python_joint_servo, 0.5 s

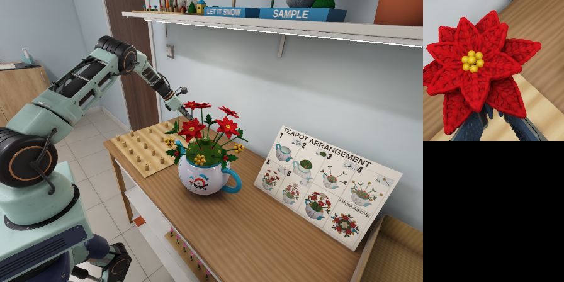R joints -28 60 19 65 -66 55 101, 682 323 166, 56 -26 -79, -43 -90 -1, 2. Torso joints 386. Base. Camera 136 -513 666, 54 65 -53, 78 -62 4
arm.servo_j([-0.494, 1.054, 0.336, 1.143, -1.146, 0.962, 1.769])
arm.gripper.move(0.002)
torso.move(0.386)
base.move(0.000, 0.000, 0.000)

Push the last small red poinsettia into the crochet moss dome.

arm.servo_j([-0.349, 0.829, 0.487, 1.363, -1.045, 0.985, 1.220])
arm.gripper.move(0.000)
